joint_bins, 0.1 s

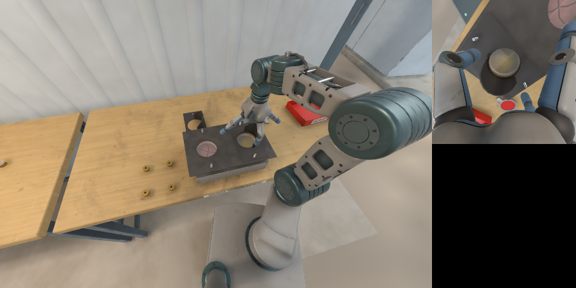R joints 20 -51 -9 118 0 71 9, 455 82 180, 0 0 -100, 93 37 0, 125, tips 0 -72 157, 124 0 138, 0 72 157, -124 0 138. Torso joints 575. Base. Head 7 55. Camera 10 171 686, 56 7 -82, 13 -99 0

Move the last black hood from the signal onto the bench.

129 128 131 135 128 119 128 198 128 128 128 128 128 128 128 128 128 128 128 128 128 128 128 128 128 128
